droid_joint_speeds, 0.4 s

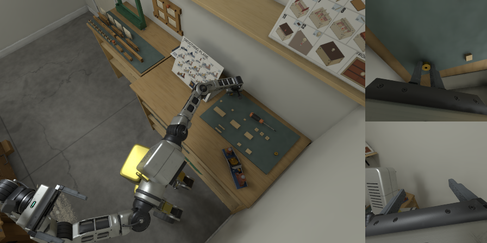R joints 59 146 46 71 -37 115 -159, -39 -273 683, 97 6 -24, 8 -99 7, 110. L joints 38 89 -63 47 -87 68 -102, 228 771 27, -12 21 -97, -88 -47 0, 20. Torso joints 438. Base. Camera 314 -164 1321, -23 41 -88, 93 37 -7

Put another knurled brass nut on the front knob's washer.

[0.00, 0.00, 0.00, 0.00, 0.00, 0.00, 0.00, 0.00, -0.03, 0.32, 0.01, 0.74, 0.08, 0.11, 1.08, 0.91, 0.000, 0.000, 0.000, 0.000]
